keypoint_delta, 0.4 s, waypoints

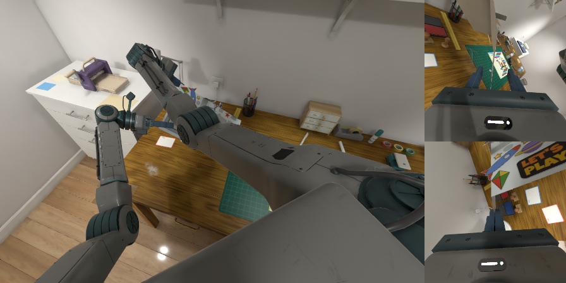R -138 463 700, 53 77 36, -48 62 -62, 0. L -166 506 497, 92 35 17, 38 -66 -65, 56. Head -26 50. Camera 836, 0 77 64, 100 0 0

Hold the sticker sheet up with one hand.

R500500500498502497502497502 L500500499485527528516473474
